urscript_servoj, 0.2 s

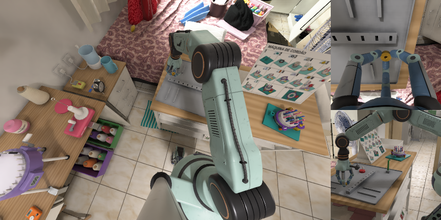R joints -28 56 60 -4 57 -24, 562 309 56, 0 0 -100, 58 81 0, 21, tips 0 -19 147, 16 10 147, -14 8 147. Torso joints 280. Base. Camera 26 225 704, 35 10 -93, 26 -96 0
servoj([-0.4869, 0.9828, 1.0387, -0.0725, 1.0016, -0.4268])
rq_move(218)
set_thumb([0.000, -0.019, 0.147])
set_index([0.016, 0.010, 0.147])
set_middle([-0.014, 0.008, 0.147])
set_torso([0.280])
set_base([0.000, 0.000, 0.0000])

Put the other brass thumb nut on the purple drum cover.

servoj([-0.4867, 0.9739, 1.0431, -0.0723, 1.0065, -0.4273])
rq_move(245)
set_thumb([0.000, -0.014, 0.145])
set_index([0.010, 0.005, 0.144])
set_middle([-0.010, 0.006, 0.145])
set_base([0.000, 0.000, -0.0001])
